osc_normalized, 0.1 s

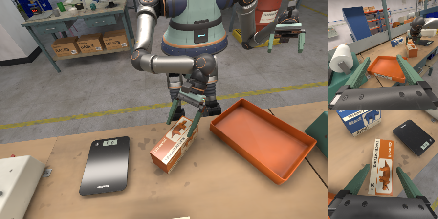R 589 -200 920, 41 -45 -79, -73 -69 2, 80. L 419 230 1062, 82 -55 -15, -57 -81 -13, 80. Camera 910 -249 1377, -67 1 -74, 12 99 -10

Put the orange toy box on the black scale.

[0.032, -0.031, -0.081, 0.000, 0.000, 0.000, -1.00, 0.000, 0.000, 0.000, 0.000, 0.000, 0.000, -1.00]
